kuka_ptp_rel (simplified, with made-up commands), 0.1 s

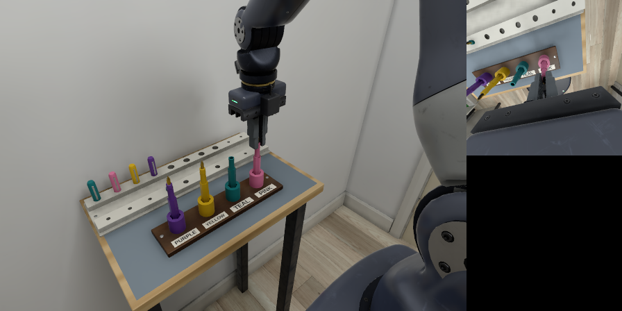R joints 13 34 96 0 51 -13, 463 -93 112, -1 0 -100, 0 -100 0, 9. Torso joints 517. Base. Camera 81 258 434, 66 -49 -57, -61 -79 -3

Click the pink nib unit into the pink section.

PTP_REL {A1 -0.03, A2 0.17, A3 -0.04, A4 0.05, A5 -0.11, A6 -0.01}
GRIP(23.4)
